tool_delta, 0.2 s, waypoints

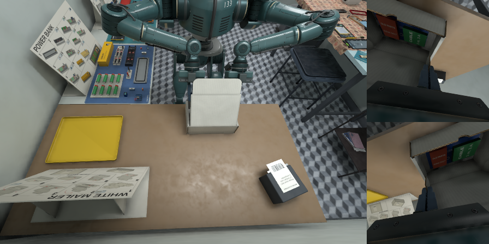R 57 575 472, 2 79 -61, 100 -4 -3, 2. L 264 579 481, 2 78 -63, 99 5 10, 2. Base. Camera 726, 3 86 51, 100 -4 0

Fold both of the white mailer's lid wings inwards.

R519497508500481501498 L520503507501484499498
